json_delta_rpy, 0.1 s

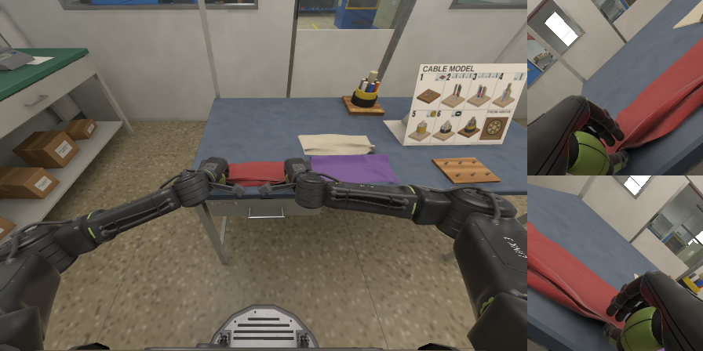R 526 -85 828, 34 -1 -94, 94 6 34, 10, tips 16 37 123, 21 61 125, 4 62 125, -13 62 122, -28 64 109. L 529 134 827, 34 0 -94, -93 12 -34, 13, tips 15 -34 124, 21 -61 125, 4 -62 126, -13 -60 121, -27 -63 109. Base. Head 0 48. Camera 101 0 1319, 67 0 -74, 0 -100 0

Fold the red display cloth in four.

{"right": {"position": {"x": -3.2, "y": 0.0, "z": 3.0}, "rotation": {"roll": 0.0, "pitch": 1.6, "yaw": 0.0}, "grip": 0.28, "thumb": {"thumb_x": -0.3, "thumb_y": -1.0, "thumb_z": 0.0}, "middle": {"middle_x": 0.0, "middle_y": 1.2, "middle_z": -0.2}, "ring": {"ring_x": 0.0, "ring_y": 1.3, "ring_z": 0.0}, "little": {"little_x": 0.0, "little_y": 1.9, "little_z": 0.0}}, "left": {"position": {"x": -2.9, "y": 0.6, "z": 2.7}, "rotation": {"roll": 0.0, "pitch": 1.4, "yaw": 0.0}, "grip": 0.27, "index": {"index_x": 0.0, "index_y": -1.1, "index_z": 0.2}, "middle": {"middle_x": 0.0, "middle_y": -1.4, "middle_z": -0.1}, "ring": {"ring_x": 0.0, "ring_y": -1.8, "ring_z": 0.0}, "little": {"little_x": 0.3, "little_y": -1.7, "little_z": 0.0}}}
